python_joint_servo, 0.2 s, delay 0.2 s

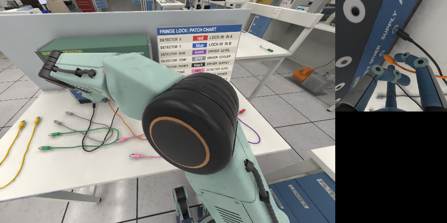R joints -51 26 67 -42 60 -117, 542 420 921, 56 0 -83, -83 0 -56, 27, tips 0 29 108, 15 7 146, -15 9 145. Torso joints 36. Base. Head -9 49. Camera 96 198 1276, 65 -10 -75, -15 -99 0
arm.servo_j([-0.886, 0.448, 1.161, -0.730, 1.051, -2.037])
arm.gripper.move(0.027)
arm.move_thumb(0.000, 0.029, 0.108)
arm.move_index(0.015, 0.007, 0.146)
arm.move_middle(-0.015, 0.009, 0.145)
torso.move(0.036)
base.move(0.000, 0.000, 0.000)
head.move(-0.150, 0.851)

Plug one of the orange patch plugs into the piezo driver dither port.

arm.servo_j([-0.887, 0.444, 1.166, -0.724, 1.053, -2.045])
arm.move_thumb(0.000, 0.029, 0.109)
arm.move_index(0.015, 0.009, 0.147)
arm.move_middle(-0.015, 0.009, 0.146)
head.move(-0.153, 0.851)
